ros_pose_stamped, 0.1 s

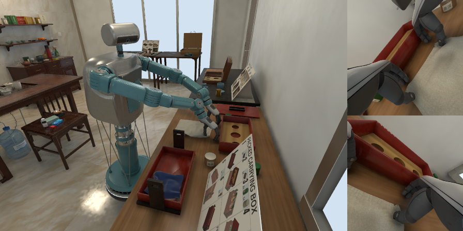R 675 -76 15, -1 0 -100, 93 -37 -1, 48, tips 15 15 124, 21 78 125, 4 78 125. L 676 94 15, 0 0 -100, -92 40 0, 31, tips 15 -23 125, 21 -69 126, 4 -70 125. Base. Camera 720 -1033 664, -25 85 -47, 96 27 -3
right_pose: {position: {x: 0.6752, y: -0.0764, z: 0.0150}, orientation: {x: -0.827, y: -0.562, z: 0.003, w: 0.004}}
right_gripper: {position: 0.0483}
right_thumb: {thumb_x: 0.0151, thumb_y: 0.0147, thumb_z: 0.1245}
right_index: {index_x: 0.0213, index_y: 0.0777, index_z: 0.1254}
right_middle: {middle_x: 0.0041, middle_y: 0.0782, middle_z: 0.1253}
left_pose: {position: {x: 0.6759, y: 0.0941, z: 0.0150}, orientation: {x: 0.547, y: -0.837, z: 0.000, w: 0.000}}
left_gripper: {position: 0.0310}
left_thumb: {thumb_x: 0.0149, thumb_y: -0.0234, thumb_z: 0.1247}
left_index: {index_x: 0.0210, index_y: -0.0693, index_z: 0.1256}
left_middle: {middle_x: 0.0041, middle_y: -0.0696, middle_z: 0.1252}
base: {forward: 0.0000, left: 0.0000, turn_left: 0.000}

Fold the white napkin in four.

right_pose: {position: {x: 0.6787, y: -0.0773, z: 0.0130}, orientation: {x: -0.828, y: -0.561, z: 0.003, w: 0.004}}
right_gripper: {position: 0.0486}
right_thumb: {thumb_x: 0.0153, thumb_y: 0.0155, thumb_z: 0.1245}
right_index: {index_x: 0.0213, index_y: 0.0797, index_z: 0.1254}
right_middle: {middle_x: 0.0045, middle_y: 0.0783, middle_z: 0.1259}
left_pose: {position: {x: 0.6794, y: 0.0933, z: 0.0130}, orientation: {x: 0.547, y: -0.837, z: 0.000, w: 0.000}}
left_gripper: {position: 0.0304}
left_thumb: {thumb_x: 0.0152, thumb_y: -0.0246, thumb_z: 0.1246}
left_index: {index_x: 0.0210, index_y: -0.0697, index_z: 0.1257}
left_middle: {middle_x: 0.0041, middle_y: -0.0697, middle_z: 0.1252}
base: {forward: 0.0000, left: 0.0002, turn_left: 0.000}
